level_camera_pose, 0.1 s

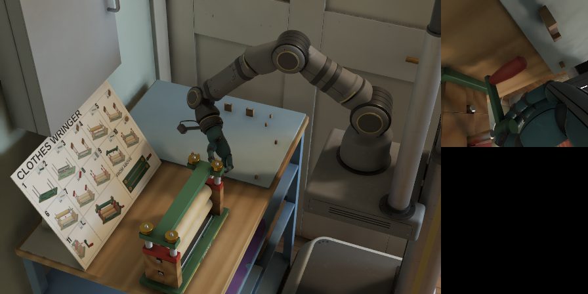R -19 1151 1265, -11 -2 -99, 71 70 -9, 16, tips 14 25 104, 18 53 105, 4 53 105. Base. Camera 1249, -1 65 76, 100 1 0
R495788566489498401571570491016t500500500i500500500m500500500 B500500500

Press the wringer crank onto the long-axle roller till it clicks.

R495788566484496401577562485001t501523491i499485494m500488494
